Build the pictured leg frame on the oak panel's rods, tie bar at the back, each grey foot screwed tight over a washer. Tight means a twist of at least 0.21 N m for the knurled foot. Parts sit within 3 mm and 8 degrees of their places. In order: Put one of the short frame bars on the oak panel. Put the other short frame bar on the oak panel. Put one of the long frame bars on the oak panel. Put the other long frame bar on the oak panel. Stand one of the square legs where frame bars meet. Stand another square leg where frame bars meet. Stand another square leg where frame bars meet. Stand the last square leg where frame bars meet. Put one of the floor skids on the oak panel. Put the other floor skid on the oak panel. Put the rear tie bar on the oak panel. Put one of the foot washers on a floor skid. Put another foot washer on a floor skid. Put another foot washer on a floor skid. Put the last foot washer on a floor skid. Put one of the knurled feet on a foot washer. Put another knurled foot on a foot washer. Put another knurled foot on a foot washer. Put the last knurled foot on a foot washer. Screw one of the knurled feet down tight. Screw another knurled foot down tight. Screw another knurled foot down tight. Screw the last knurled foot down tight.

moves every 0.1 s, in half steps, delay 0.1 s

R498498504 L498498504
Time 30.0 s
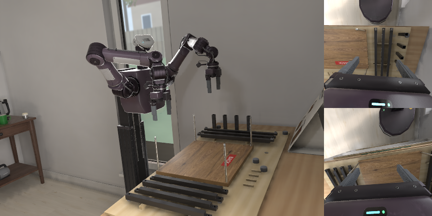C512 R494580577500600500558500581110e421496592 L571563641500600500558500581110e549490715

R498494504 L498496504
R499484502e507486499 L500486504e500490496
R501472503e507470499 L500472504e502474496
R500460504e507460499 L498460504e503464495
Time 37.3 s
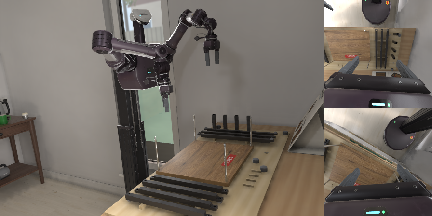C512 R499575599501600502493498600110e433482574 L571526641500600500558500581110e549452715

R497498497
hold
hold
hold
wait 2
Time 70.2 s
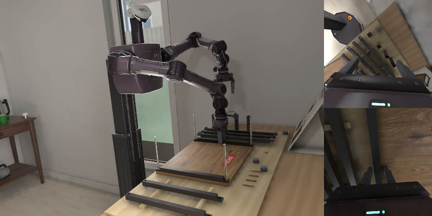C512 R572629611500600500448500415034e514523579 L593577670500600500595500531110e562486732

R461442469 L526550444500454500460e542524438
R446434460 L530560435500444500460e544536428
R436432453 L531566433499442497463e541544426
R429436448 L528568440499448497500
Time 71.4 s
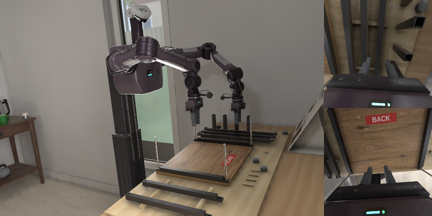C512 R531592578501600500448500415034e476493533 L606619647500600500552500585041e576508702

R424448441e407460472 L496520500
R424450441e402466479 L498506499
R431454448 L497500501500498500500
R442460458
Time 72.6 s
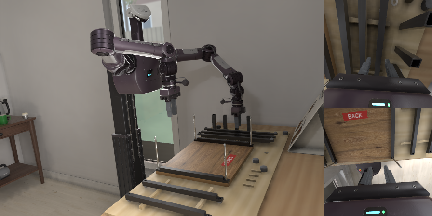C512 R506574558500600500448500415034e442486527 L606622647500600500552500586041e576510701

hold
R498500504 L499498502
L501500503
hold
hold
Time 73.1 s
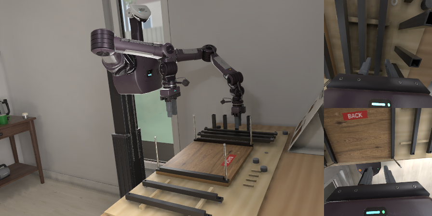C512 R506574559500600500448500415034e442485527 L606623647500600500552500586041e576510701

hold
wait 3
L497506501
L497516503
L498522504
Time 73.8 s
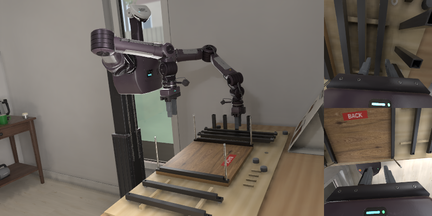C512 R506574559500600500448500415034e442485527 L606624647500600500552500586041e576511700

L499524502
L497526501
L499524502
L500520500
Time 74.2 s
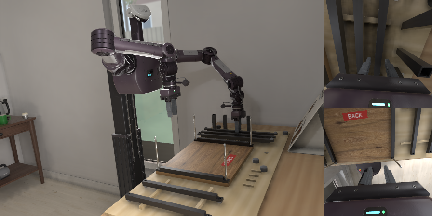C512 R506574559500600500448500415034e442485527 L606630647500600500552500586041e576515698

L498514499
hold
L497500503e499508497
L497498503500500500460e498508499
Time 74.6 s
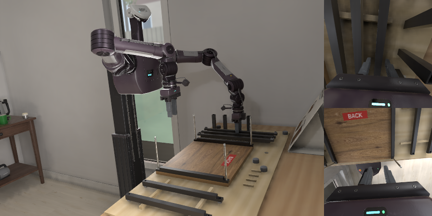C512 R506574559500600500448500415034e442485527 L606632647500600500552500586041e576517698

L498498504500500500460
L499498502500500500460
hold
L498498499500500500467
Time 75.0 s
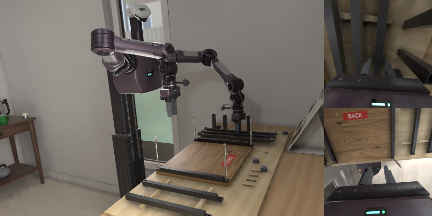C512 R506574559500600500448500415034e443485527 L606632647500600500552500586020e576517698

hold
hold
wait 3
R497498488 L499482502
R495498473 L499464502
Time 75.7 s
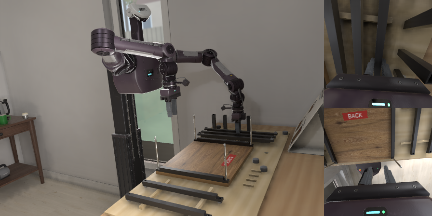C512 R506574558500600500448500415034e442485527 L606632647500600500552500586020e576516699

R493498457 L497444501
R491498443 L496428500
R491498428 L497412501
R490500416 L498400499e498450519
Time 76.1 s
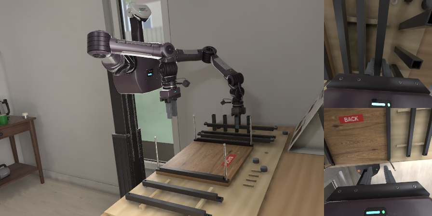C512 R505574547500600500448500415034e436489526 L606619647500600500552500586020e575509704

R489500414 L498394499e495446515
R489498414498500499500 L492396498500502500500e493452515
R491498425 L480406491500510500500e494462508
R494498442 L466418482500516500500e495466496
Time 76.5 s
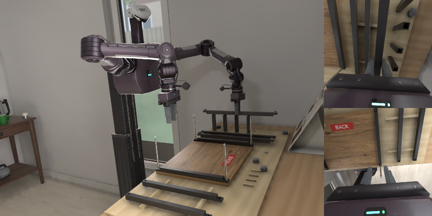C512 R503574528500600501448500415034e431491526 L605597646500600500553500585020e574499709

R494498460 L450438470500522500500e497470488
R495498473 L434456461500530500500
R497498488 L422474453500536500500
R497500497 L416488448500540500500e499472453
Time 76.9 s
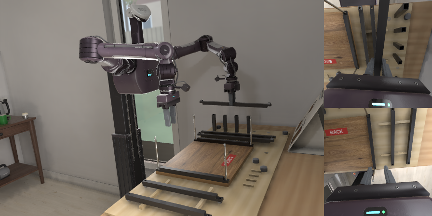C512 R503574520500600500448500415034e430492526 L593585639500600500569500572020e573493706

L410498447500542500500e499470445
L410498447500542500500e500482443
R498498504 L411498445499540502500e500492438
L412500446499540502500e497494435
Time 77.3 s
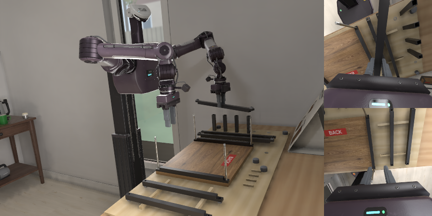C512 R502574519500600500448500415034e430492526 L574585626501600500588499547020e573488694

L412500448500542500500
L412498448500542500500
L412498448500542500500
L410500447499542502500e481496423
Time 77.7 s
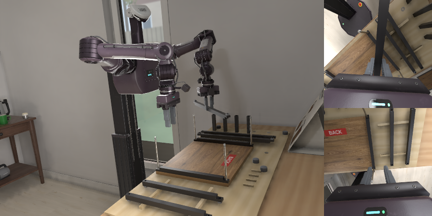C512 R503574519500600500448500415034e430492526 L554585614500600501599499517020e571488678

L412498448497540501500e473494421
L413498449498540499500e468496421
L412498448500542500500e463500419
L412498448499542502500e457502421
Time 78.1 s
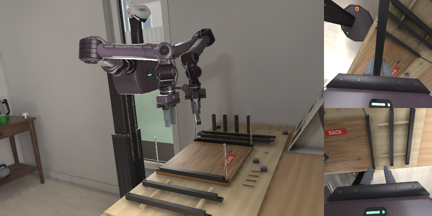C512 R503574519500600500448500415034e430492526 L535586602501600501599499484020e564487660

L417502451499538502500e453502425
L425506457498534499500e453504434
L439508465498528499500
L454510476499522502500e472520461
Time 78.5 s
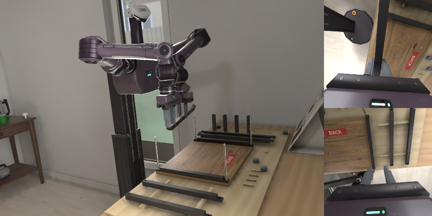C512 R502575519500600500448500415034e431492526 L517587591501600500590500457020e554487646

L469512486499514502500
L484510492498508499500
L494504499
L498500504500500500500
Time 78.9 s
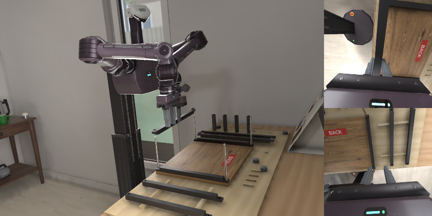C512 R503574519500600500448500415034e431492526 L511590587500600500585500448020e551490642

L498498504
hold
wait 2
R500496504 L500496504
L502498505
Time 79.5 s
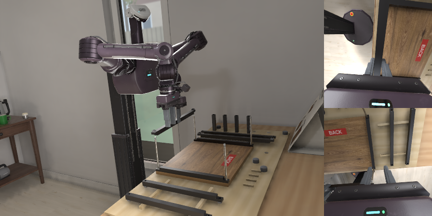C512 R503574519500600500448500415034e431492526 L511590587500600500586500448020e551490642

R500498504
R500498504
L498496504
hold
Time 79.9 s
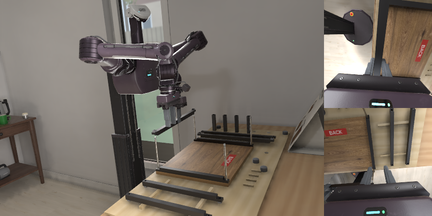C512 R503574519500600500448500415034e431492526 L511590587500600500586500448020e551490642

hold
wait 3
L501512503
L501524503
L498524504
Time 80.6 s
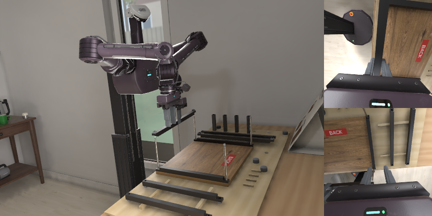C512 R503574520500600500448500415034e431492526 L512593587500600501586500448020e551492641

L498518504
L500512504
L500504504
L501500503
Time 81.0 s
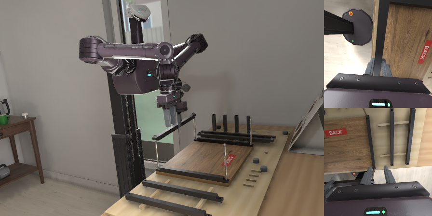C512 R503574519500600500448500415034e431492526 L512597588500600500586500448020e551494641

hold
hold
L498498504
L496498505
hold
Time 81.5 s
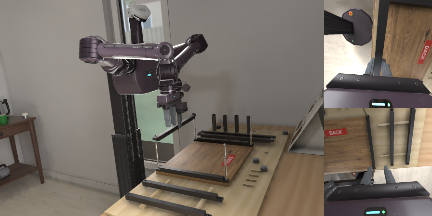C512 R503574519500600500448500415034e431492526 L512597588500600500586500448020e551494641

L497496503
L497498501
L499502502
L500504504
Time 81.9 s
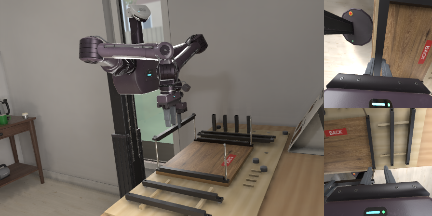C512 R503574520500600500448500415034e431492526 L512598587500600500586500448020e551495640

L500502504
hold
hold
L499512502
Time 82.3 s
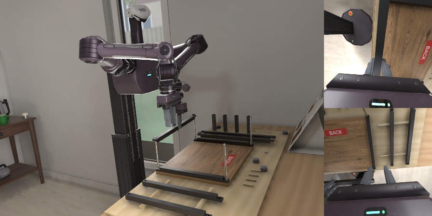C512 R503574519500600500448500415034e431492526 L512598588500600500586500448020e551495640

L499528502
L498542504
L498554504
L500568504
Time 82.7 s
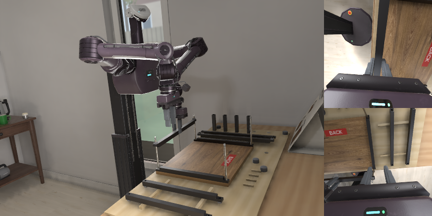C512 R503574519500600500448500415034e431492526 L512608587500600500586500448020e550501638

L498574504e496564489
L498570504e497572497
L498562504e497572501
L498550504e497564505
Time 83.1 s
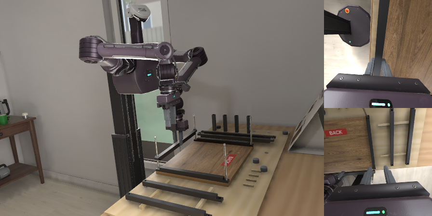C512 R503574519500600500448500415034e431492526 L512624587500600501586500448020e550516638

L498536504e498552508
L498524504e497534505
L498514504e497526503
L499508502e498520504
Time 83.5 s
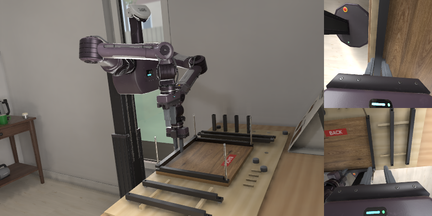C512 R503574519500600500448500415034e431492526 L512631588500600500586500448020e549525639

R498498504 L499506502e498516504
hold
hold
hold
hold
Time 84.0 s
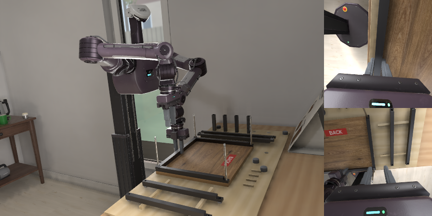C512 R503574520500600500448500415034e431492526 L512632587500600500586500448020e549527640

L501500503500500500514
hold
hold
hold
hold
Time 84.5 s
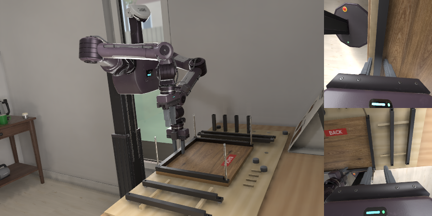C512 R503574519500600500448500415034e431492526 L512632587500600500586500448034e549527640

hold
R503500508500500500508 L498490504
R511504514500502500500 L500474504
R521510521500504500500 L503456508
R530516529500506500500 L508442512
